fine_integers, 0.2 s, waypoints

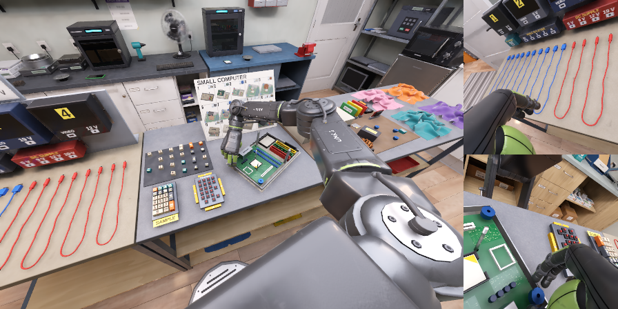R 480 -258 37, 0 1 -100, -71 71 0, 29, tips 15 25 125, 24 68 125, 6 69 125, -10 41 62, -22 40 56. L 349 470 219, 0 0 -100, -82 -57 1, 96, tips 15 12 123, 21 -106 124, 4 -106 125, -13 -107 122, -28 -104 102. Base. Head -28 48. Camera 92 -36 571, 59 -32 -74, -47 -88 0
48022,-25798,3681,-12019,28991,88,2908,1473,2480,12475,2410,6829,12547,641,6946,12516,-990,4076,6231,-2157,3971,5646,34936,46987,21930,27773,-14591,-43,9600,1505,1197,12309,2109,-10565,12424,400,-10619,12530,-1252,-10690,12154,-2812,-10437,10222,0,0,0,-4900,8366

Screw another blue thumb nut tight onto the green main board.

48010,-25785,3687,-17693,25967,-96,2785,1497,2562,12482,2336,6824,12513,661,6800,12490,-991,4125,6430,-2157,3971,5846,34920,47002,21929,27769,-14590,-39,9600,1501,1195,12310,2112,-10563,12425,400,-10617,12531,-1257,-10691,12154,-2816,-10435,10223,2,-1,2,-4895,8366
